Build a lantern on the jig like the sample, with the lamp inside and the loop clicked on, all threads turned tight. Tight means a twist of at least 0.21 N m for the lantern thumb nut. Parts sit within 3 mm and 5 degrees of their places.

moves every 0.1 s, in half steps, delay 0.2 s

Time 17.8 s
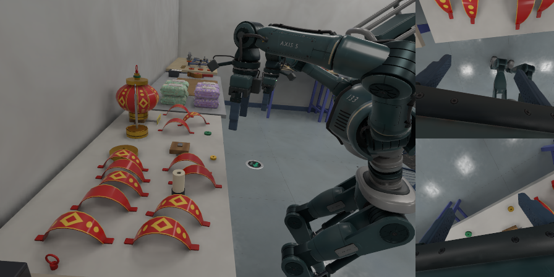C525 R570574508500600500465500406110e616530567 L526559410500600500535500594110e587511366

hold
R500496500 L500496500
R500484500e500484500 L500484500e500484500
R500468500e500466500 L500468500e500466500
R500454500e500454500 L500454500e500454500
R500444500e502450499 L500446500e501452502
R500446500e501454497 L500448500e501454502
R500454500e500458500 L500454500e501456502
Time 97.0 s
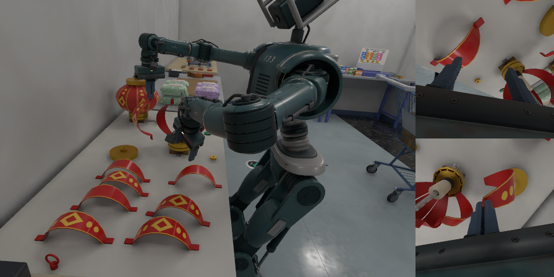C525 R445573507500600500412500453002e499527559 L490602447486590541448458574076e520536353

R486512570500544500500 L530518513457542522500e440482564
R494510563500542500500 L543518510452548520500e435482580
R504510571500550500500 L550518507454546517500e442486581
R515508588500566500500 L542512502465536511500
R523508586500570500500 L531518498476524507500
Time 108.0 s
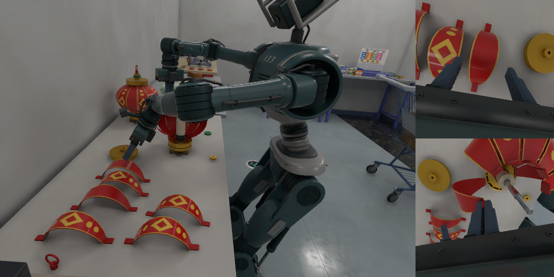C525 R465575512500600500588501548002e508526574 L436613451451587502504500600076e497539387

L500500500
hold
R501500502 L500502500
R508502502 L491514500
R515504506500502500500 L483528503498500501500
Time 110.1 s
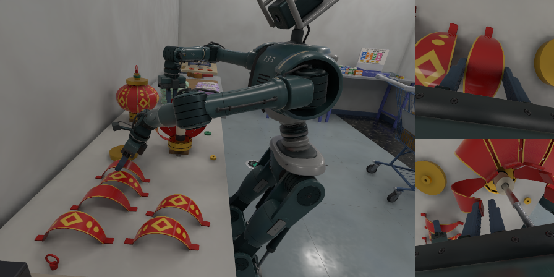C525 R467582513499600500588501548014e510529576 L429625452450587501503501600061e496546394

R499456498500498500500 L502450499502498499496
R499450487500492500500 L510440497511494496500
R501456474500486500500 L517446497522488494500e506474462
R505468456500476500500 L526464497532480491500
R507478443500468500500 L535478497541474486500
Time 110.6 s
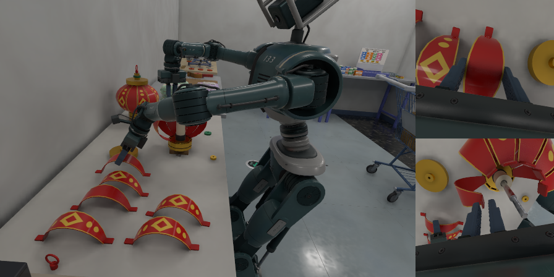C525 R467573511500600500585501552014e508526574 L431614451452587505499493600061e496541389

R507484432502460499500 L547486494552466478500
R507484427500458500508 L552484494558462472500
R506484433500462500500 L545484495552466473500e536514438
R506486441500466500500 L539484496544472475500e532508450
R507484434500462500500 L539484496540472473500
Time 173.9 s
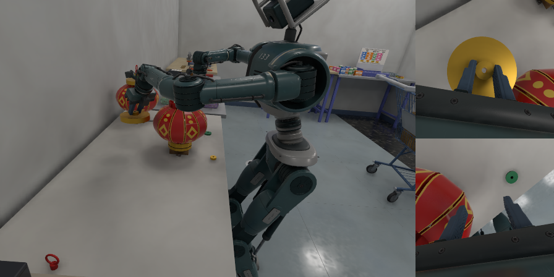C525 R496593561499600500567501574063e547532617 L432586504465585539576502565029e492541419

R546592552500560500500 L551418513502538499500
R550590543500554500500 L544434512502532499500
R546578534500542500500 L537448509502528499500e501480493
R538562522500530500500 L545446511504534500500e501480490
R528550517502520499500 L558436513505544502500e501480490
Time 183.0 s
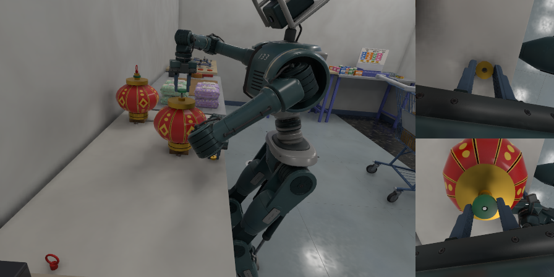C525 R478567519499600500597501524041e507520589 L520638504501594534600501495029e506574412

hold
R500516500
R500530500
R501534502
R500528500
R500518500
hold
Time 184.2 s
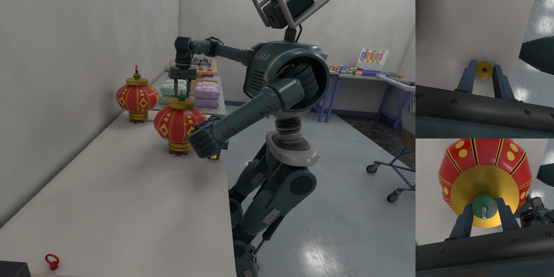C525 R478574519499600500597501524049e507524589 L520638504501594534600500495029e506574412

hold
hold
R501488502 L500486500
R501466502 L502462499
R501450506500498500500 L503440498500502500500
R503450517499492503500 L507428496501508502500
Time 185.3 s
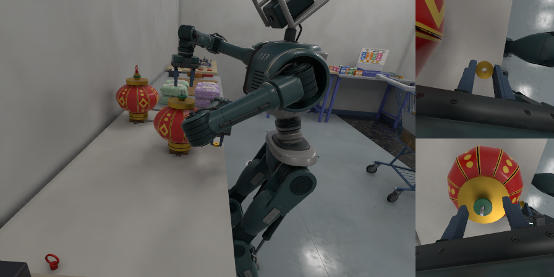C525 R479562529495600500593505536060e514520596 L522617503503594534599502484029e500563411

R509492564503476510500 L490432494500512500500
R507494558504476507500 L482440496500508500500
R510492570505472509500e567504542 L469426497500508500500
R511490581504470511500 L460414502499508498500
R511490576504472511500 L456416507499508498500
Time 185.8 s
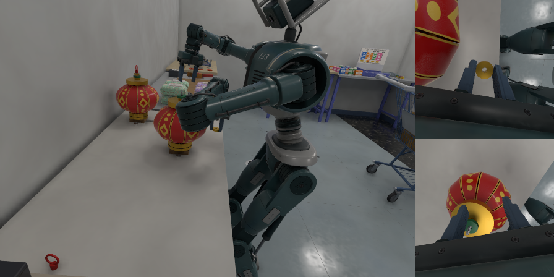C525 R481560548485599500580512559060e530522609 L517597501506594533596503473029e495551410

R508492567505474509500 L457430508499506498500
R507494558507478508500 L463448507
R507492565508476509500 L460450515501502497500
R510490584509468511500 L446436526501504497500
R512490590509468511500 L429426540500506500500
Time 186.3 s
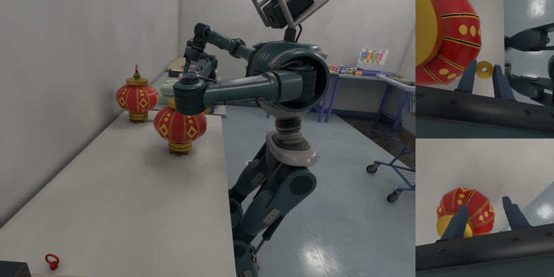C525 R483557566476597500563516576060e548526617 L506580503509594532595501469029e493541412

R510492575509472511500 L418420551500506500500
R506494547507482508500 L419424555500506500500
R503498521 L425434551500506500500
R500500504500498500500 L438452544501504502500
L454468533501502502500
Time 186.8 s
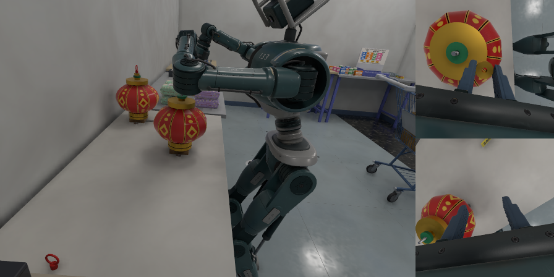C525 R485555582468595500545515588060e563529620 L487561516512594531593500463029e491530427

L469494522501502502500e502486524
L480520514
R500500500 L491530508
hold
L500504500
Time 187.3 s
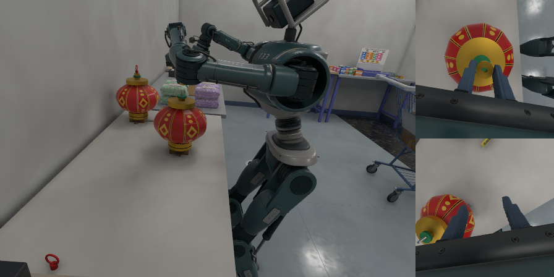C525 R485556582469595500545515588060e563528620 L479560521512594532592501462029e491528433

L500500500
hold
L498504501
L497510499
L499514498
L499514498
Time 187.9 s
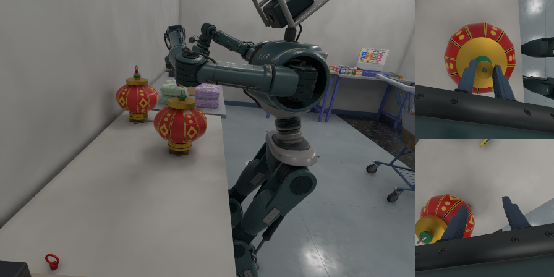C525 R485556582469595500545515588060e563528620 L479562521512594531592501462029e491529433

L500514500
L500516500
L500514500
L500508500
hold
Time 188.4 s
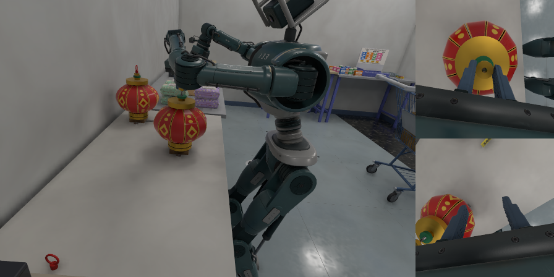C525 R485556582469595500545515588060e563528620 L478566521512594532592501462029e491531433

hold
hold
L500512500
L500522500
L500520500
hold
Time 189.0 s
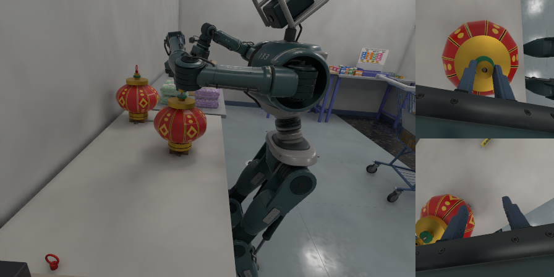C525 R485556582469595500545515588060e563528620 L479568521512594531592501462029e491533433

hold
L500502500500500500516
hold
hold
hold
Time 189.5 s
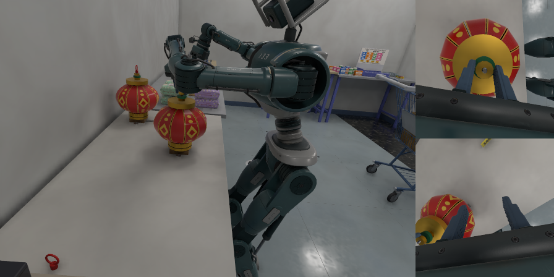C525 R485556582469595500545515588060e563528620 L479570521512594532592501462045e491533433

L500498500498500501500
L499498498490496503500
L499498498480488505500
L499496498471468502500
L499496498468446500500
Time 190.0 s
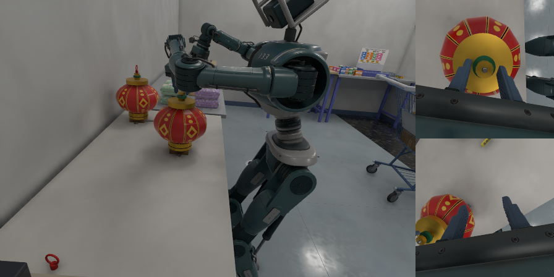C525 R485556582469595500545515588060e563528620 L478569521509596525594500465045e491531435

L499498498471426498500e508464539
L500500500480412497500
L500498500485406497500
L500498500489406497500
L500500500492404498500
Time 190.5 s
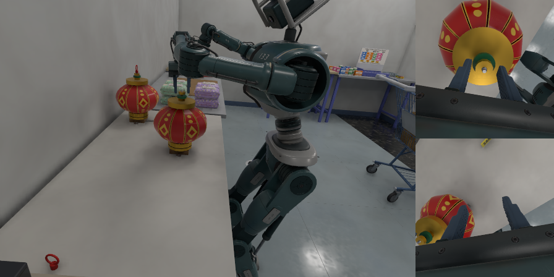C525 R485556582469595500545515588060e563529620 L478569521502600506592496539045e493524444

L499502498493404499500e503486510
L500502500495402498500
L500500500497402499500
L500500500497402499500
L499500498497404499500
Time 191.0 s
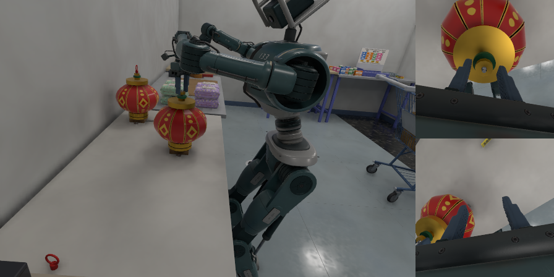C525 R485556582469595500545515588060e563529620 L478569521500600502538498593045e493521446

L500502500499404498500e501494502
L500502500500404500500
L500502500500402500500
L500502500500404500500e501494497
L500504500502404499500
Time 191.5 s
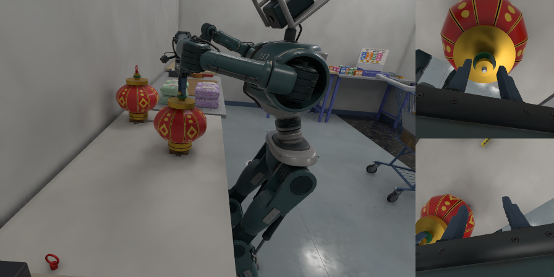C525 R485556582469595500545515588060e563529620 L478569521500600500454499589045e494520447

L499502498502410499500
L501502497499428498500
L500502500499448498500
L501502502500472500500
hold
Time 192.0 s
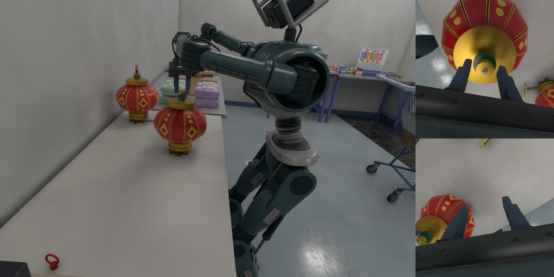C525 R485556582469595500545515588060e563528620 L478570520500600501407500537045e494520446

hold
L500500500500500500500
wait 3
L497500499498500501473
hold
L500500500
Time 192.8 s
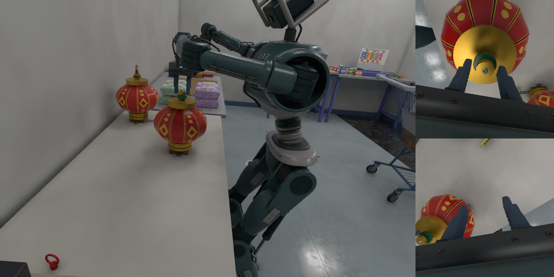C525 R485556582469595500545515588060e563528620 L478570520500600501406500533043e494520446

hold
L500500500500508500500
L500500500500548500500e500498500
L500500500500590500500
L500500500500612500500
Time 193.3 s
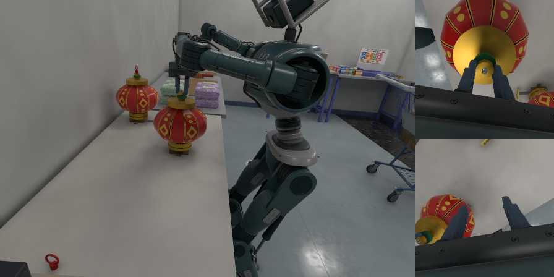C525 R485556582469595500545515588060e563528620 L478570520499600500408499538029e494520446

L500500500500618500500e499504503
L500500500500620500500
L500500500500618500500
L500500500500618500500e499504503
L500500500500618500500
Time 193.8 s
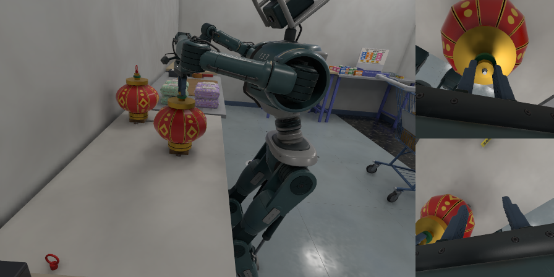C525 R485556582469595500545515588060e563529620 L478570520500600500484500599028e493521446

L500500500500618500500
L500500500500618500500e500502500
L500500500500618500500
L500500500500620500500
L500500500500618500500
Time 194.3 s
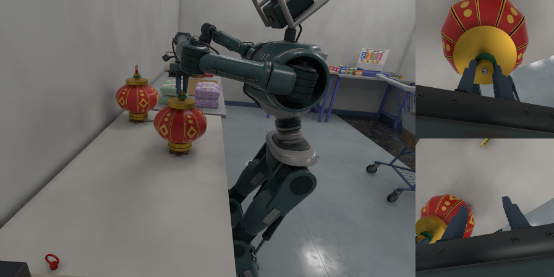C525 R485556582469595500545515588060e563529620 L478570520500600500578500562028e493522447

L500500500500618500500e500500500
L500500500500618500500
L500500500500620500500
L500500500500618500500
L500500500500618500500e501498497
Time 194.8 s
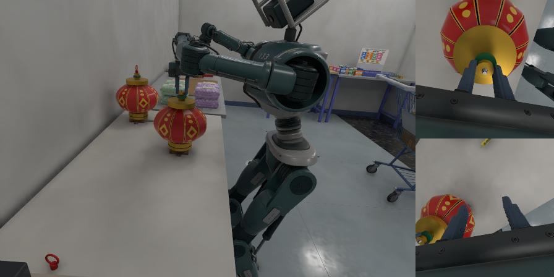C525 R485555582469595500545515588060e563528620 L478570520500600500592500462028e493524447

L500500500500620500500
L500500500500618500500
L500500500500618500500
L500500500500618500500e500502500
L500500500502618499500
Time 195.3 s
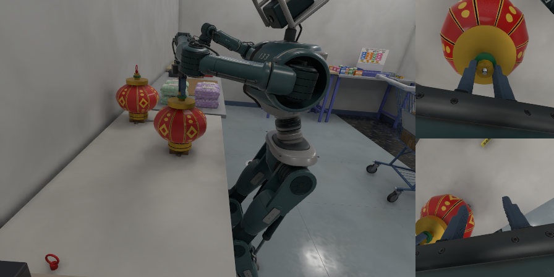C525 R485556582469595500545515588060e563528620 L478570520500600500511500401028e493525447

L500500500502620499500e500498496
L500500500500620500500
L500500500500612500500
L500500500502572499500
L500500500502528499500
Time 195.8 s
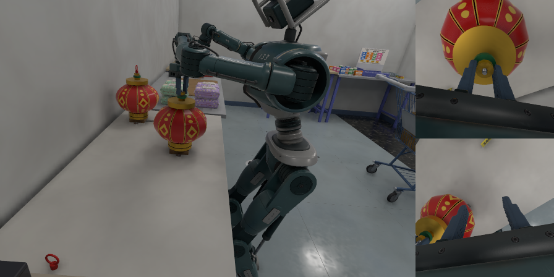C525 R485556582469595500545515588060e563529620 L478570520500600500414499449028e493525447

hold
L500500500500500500500
L500500500500500500510
L500500500500500500509
hold
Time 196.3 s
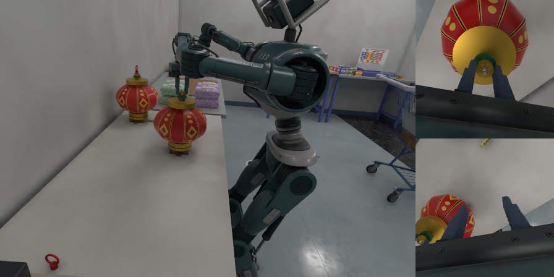C525 R485556582469595500545515588060e563529620 L478570520499600500408500460032e493525447

hold
L500500500500492500500
L500500500500452500500
L500500500500406500500e500496500
L500500500500382500500
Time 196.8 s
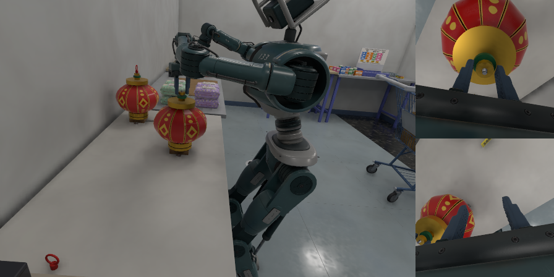C525 R485556582469595500545515588060e563529620 L478570520500600500420500441037e493525447

L500500500500378500500e500496500
L500500500500376500500
L500500500500376500500e501494497
L500500500500378500500
L500500500500376500500
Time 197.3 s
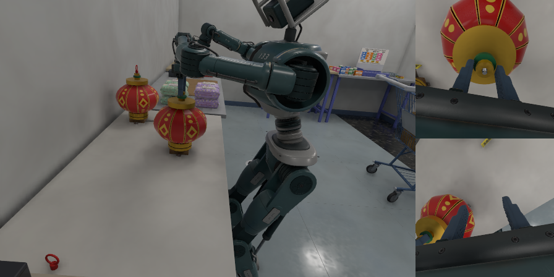C525 R485556582469595500545515588060e563528620 L478570520500600500516500401037e493524447

L498500501500378500500e501496497
L500500500500378500500
L500500500500376500500
L500500500500378500500e501496497
L500500500500378500500
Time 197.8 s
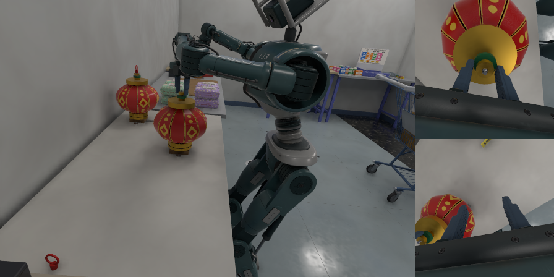C525 R485556582469595500545515588060e563528620 L478570520500600500592500460037e493524447

L500498500500378500500
L500500500502378499500e499496503
L500500500500376500500
L500500500500376500500
L500500500500376500500e501494497
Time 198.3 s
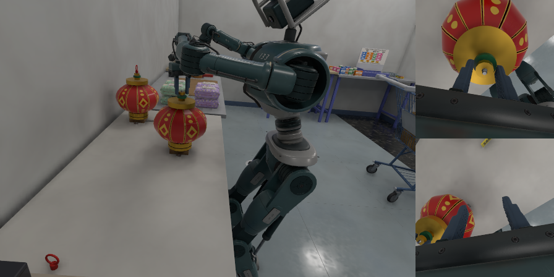C525 R485556582469595500545515588060e563529620 L478570520499600500577500564037e493522447

L500500500502376499500
L500500500502378499500
L500500500500376500500e501492502
L500500500499376498500
L500500500500376500500
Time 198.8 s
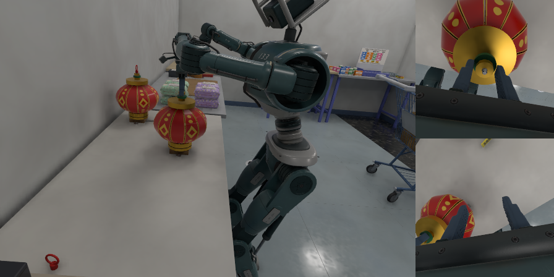C525 R485556582469595500545515588060e563528620 L478570520499600500477500597037e493521447

L500502500500378500500e501494497
L500500500500378500500
L500498500500384500481
L500500500500426500500
L500500500
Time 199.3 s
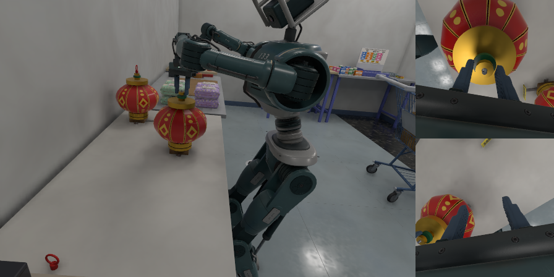C525 R485556582469595500545515588060e563528620 L478570520500600500403500525037e494520447

hold
L500500500500508500500
L500500500500550500500e501498497
L500500500500594500500
L500500500500618500500
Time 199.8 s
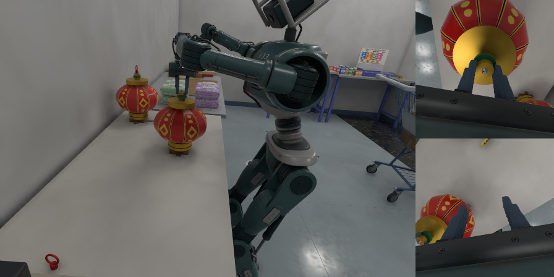C525 R485556582469595500545515588060e563528620 L478570520500600500403500526029e494520447

L500500500500622500500e499506498
L500500500500624500500
L500500500500624500500
L500500500500624500500e500504500
L500500500500624500500
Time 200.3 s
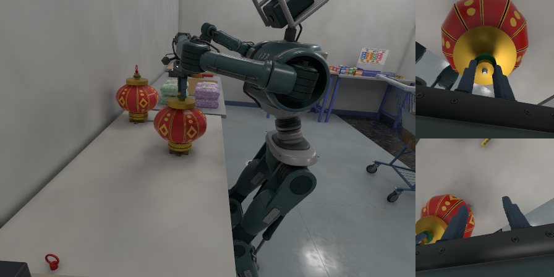C525 R485556582469595500545515588060e563528620 L478570520500600500478500597029e493522447

L500500500500624500500
L500500500500622500500e500500500
L500500500500624500500
L500500500500624500500
L500500500500624500500
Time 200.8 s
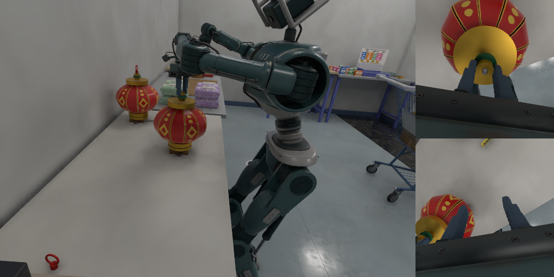C525 R485555582469595500545515588060e563528620 L478570520500600500577500564029e493522447

L500500500500624500500e500502500
L500500500500624500500
L500500500500624500500
L500500500500622500500e500502500
L500500500500622500500
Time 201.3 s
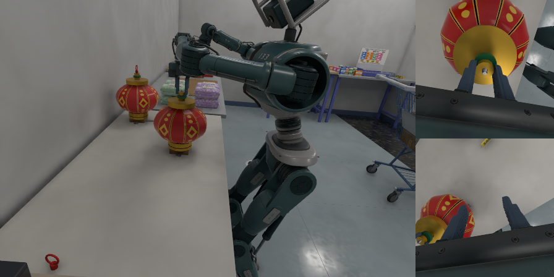C525 R485556582469595500545515588060e563529620 L478570520500600500591500459029e493524447

L500500500500624500500
L500500500500624500500e500502500
L500500500500624500500
L500500500500622500500
L500500500500622500500e500502500
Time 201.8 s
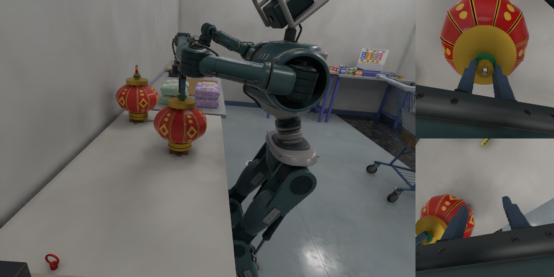C525 R485556582469595500545515588060e563528620 L478570520500600500504500400029e493524447

L500500500500624500500
L500500500500626500500e500500500
L500500500500614500500
L500500500500574500500
hold
